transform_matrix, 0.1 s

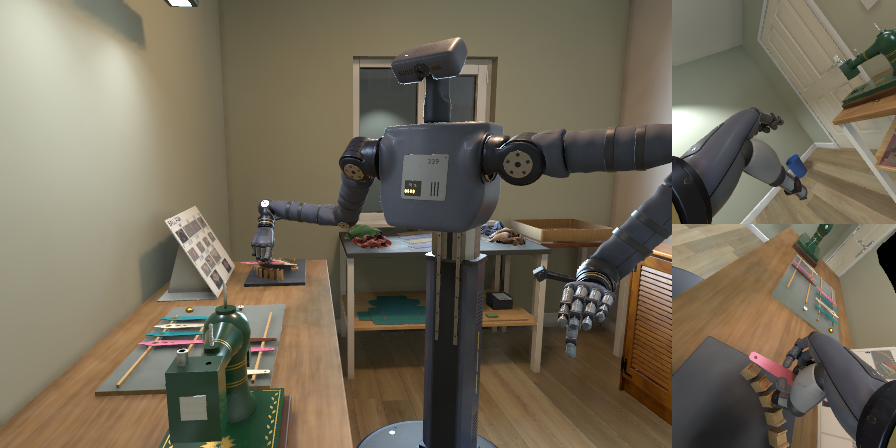R 67 -631 73, -1 -1 -100, 81 58 -1, 8, tips 18 29 106, 18 60 108, 7 44 70, -10 40 63, -21 40 57. L 337 379 153, 72 0 -70, -70 0 -72, 96, tips 15 12 123, 21 -106 124, 4 -106 125, -13 -107 122, -28 -104 102. Base. Camera 1126 480 459, -79 -60 -16, -60 80 -1
right matrix: -0.581 0.814 -0.008 0.067 0.814 0.581 -0.006 -0.631 0.000 -0.010 -1.000 0.073; gripper: 0.008; thumb: 0.018 0.029 0.106; index: 0.018 0.060 0.108; middle: 0.007 0.044 0.070; ring: -0.010 0.040 0.063; little: -0.021 0.040 0.057
left matrix: 0.001 -0.696 0.718 0.337 -1.000 -0.005 -0.003 0.379 0.005 -0.718 -0.696 0.153; gripper: 0.096; thumb: 0.015 0.012 0.123; index: 0.021 -0.106 0.124; middle: 0.004 -0.106 0.125; ring: -0.013 -0.107 0.122; little: -0.028 -0.104 0.102
base: 0.000 0.000 0.000

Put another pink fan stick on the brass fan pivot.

right matrix: -0.582 0.813 -0.015 0.018 0.814 0.581 -0.008 -0.657 0.002 -0.017 -1.000 0.072; gripper: 0.007; thumb: 0.018 0.030 0.106; index: 0.018 0.059 0.107; ring: -0.010 0.040 0.064; little: -0.021 0.040 0.056
left matrix: 0.001 -0.696 0.718 0.337 -1.000 -0.004 -0.003 0.379 0.005 -0.718 -0.696 0.153
